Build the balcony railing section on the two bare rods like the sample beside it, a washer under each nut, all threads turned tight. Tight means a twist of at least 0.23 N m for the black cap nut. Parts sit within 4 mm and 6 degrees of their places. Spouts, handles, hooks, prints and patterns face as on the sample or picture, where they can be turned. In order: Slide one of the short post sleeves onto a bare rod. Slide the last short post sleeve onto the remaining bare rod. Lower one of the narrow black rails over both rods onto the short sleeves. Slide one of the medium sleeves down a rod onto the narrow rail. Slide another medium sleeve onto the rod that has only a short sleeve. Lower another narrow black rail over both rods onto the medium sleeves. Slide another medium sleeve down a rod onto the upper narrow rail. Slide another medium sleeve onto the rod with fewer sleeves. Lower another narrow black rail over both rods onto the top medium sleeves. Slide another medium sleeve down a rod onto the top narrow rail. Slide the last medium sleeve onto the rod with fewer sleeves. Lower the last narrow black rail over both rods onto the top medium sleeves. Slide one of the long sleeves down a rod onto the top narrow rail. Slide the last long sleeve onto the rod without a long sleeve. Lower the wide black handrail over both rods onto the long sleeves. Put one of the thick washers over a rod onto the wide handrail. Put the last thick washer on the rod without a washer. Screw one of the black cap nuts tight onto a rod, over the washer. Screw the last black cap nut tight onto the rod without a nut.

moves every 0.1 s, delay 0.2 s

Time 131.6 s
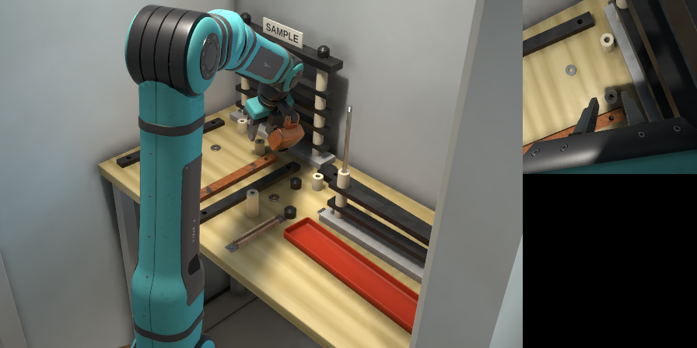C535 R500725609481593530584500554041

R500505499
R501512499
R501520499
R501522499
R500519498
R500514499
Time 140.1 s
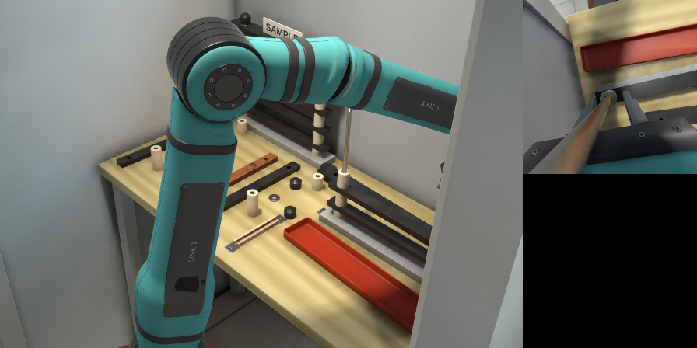C535 R590710491473593476432500573046

R498484509497499497500
R501479514
R498473520500496498500
R489470524502494499500
R476467528502492498500
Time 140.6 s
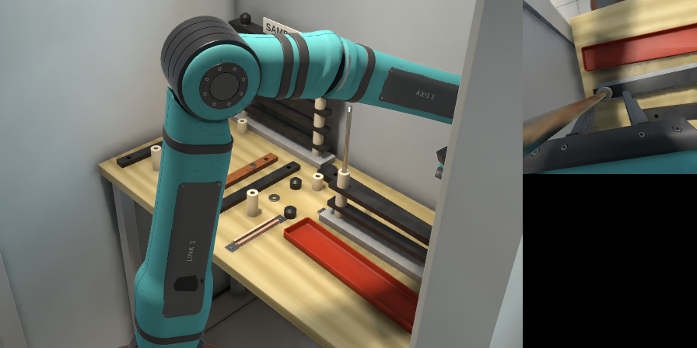C535 R590704495477593473431504573046

R466467528503492499500
R456467529502493499500
R450468528502493499500
R446469527502494499500
R444470526502495500500
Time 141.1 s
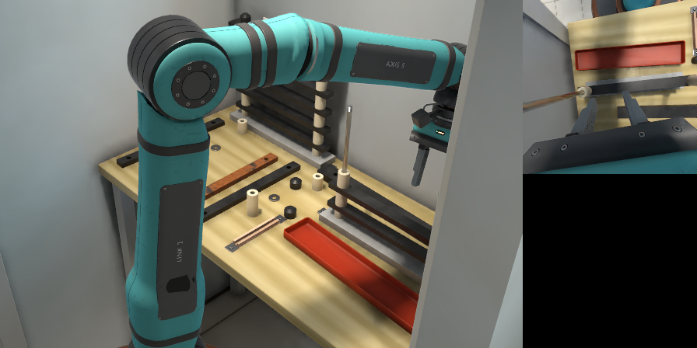C535 R578690507482595473423504564046

R443473525502496500500
R442476525502497500500
R440481526502498500500
R439486527502499500496
R439494529502500500500
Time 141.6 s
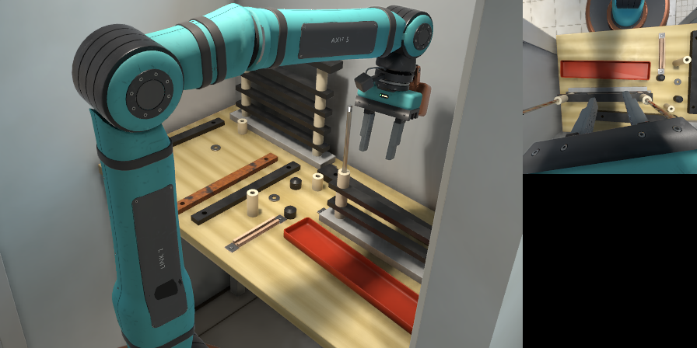C535 R553678519485595474419503558046

R440502530502501500500
R441512530502503500500
R444520530502504500500
R446529530503505500500
R449534529503506500500
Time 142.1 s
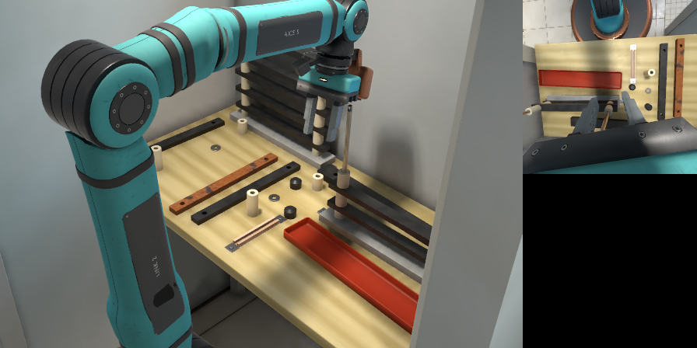C535 R526678532486596476419503559042

R452540528503506500500
R454543526502507500500
R456546525502507500500
R456547524503507500500
R458549522503506500500
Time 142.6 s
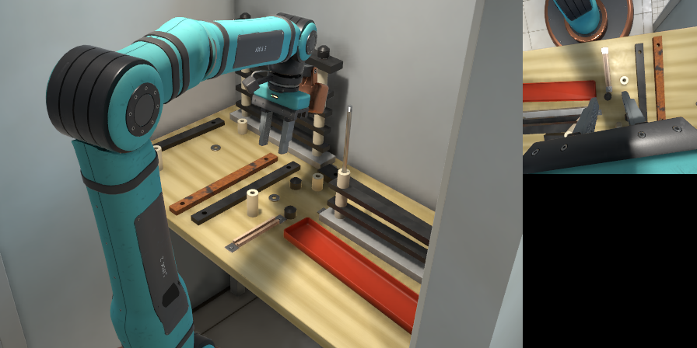C535 R505695545486597480425502566042

R459550520503506500500
R463549517502505500500
R469546515502505500500
R479537510502503500500
R489530505
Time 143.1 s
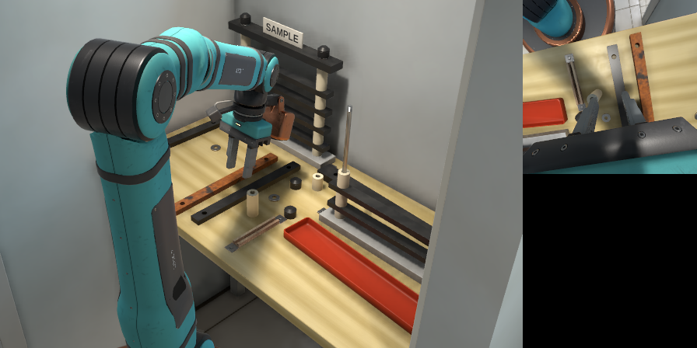C535 R487716554485598484430501572042

R496521501
R499516499
R500509499
hold
hold
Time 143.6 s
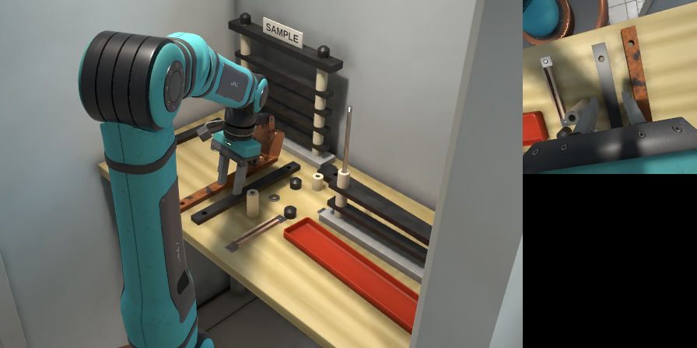C535 R483728556484598486432500573042

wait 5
R500499498
hold
hold
hold
R501509499
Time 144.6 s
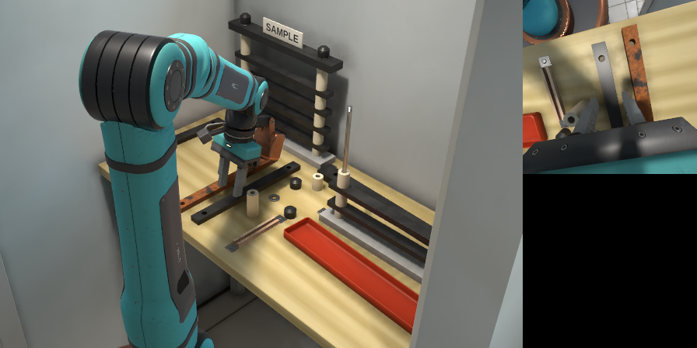C535 R483729556484598486432500573042

R501518499
R501523499
R500519499
R500512498
hold
hold
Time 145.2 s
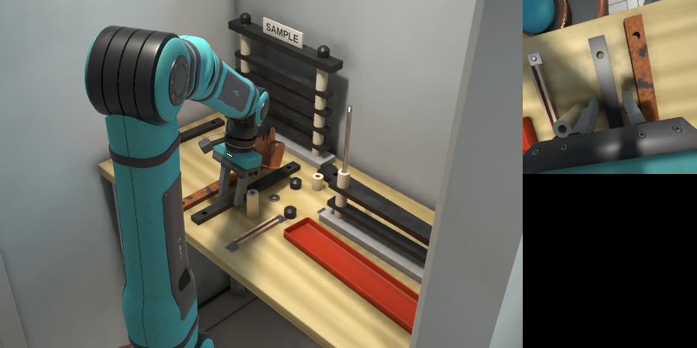C535 R483736556484598486432500573042

R500499500500501500460
R500498500500501500460
R500499500500500500473
hold
hold
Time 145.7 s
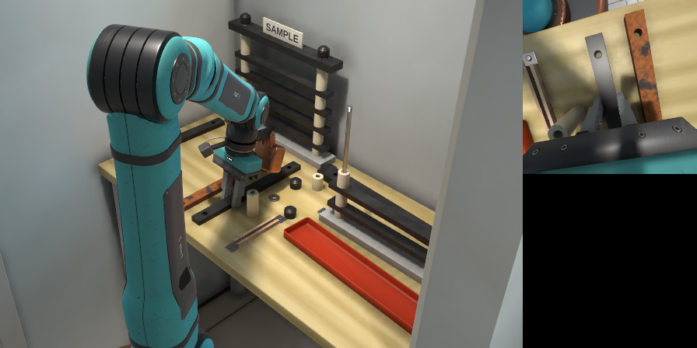C535 R483738556484598486432500574026

hold
R501488498500499500500
R503476497500497500500
R508460495501491499500
R513449492501485499500
R519443489501480500500
R522443486500478500500
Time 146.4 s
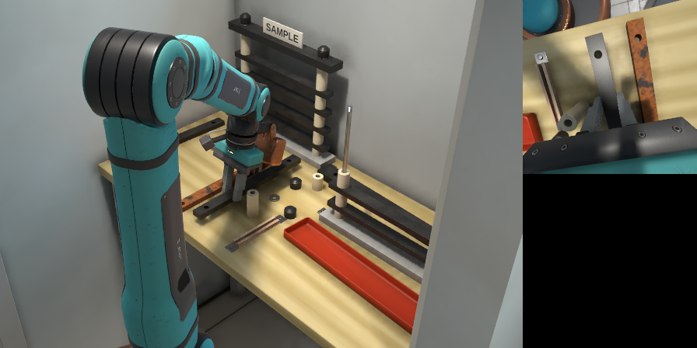C535 R484731555485598485429500570026

R526445484499477500500
R528446482499477499500
R532447479500477499500
R535448477500477500500
R538449474500478500500
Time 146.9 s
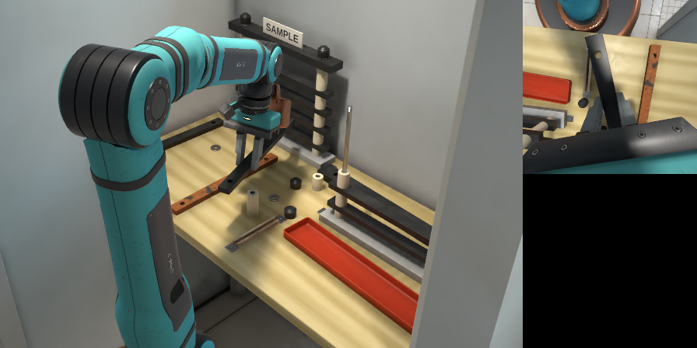C535 R494706550491598481410500543026

R540451473499478499500
R542454471500479499500
R544456470500479499500
R545458470500480500500
R546459470500480499500
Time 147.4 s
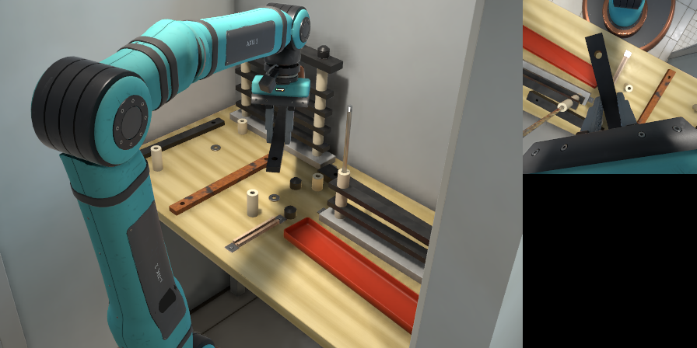C535 R511684539498598480400500510026

R548461470499480499500
R550463471499479499500
R552466471499478499500
R554470471500478499500
R556475471500478499500
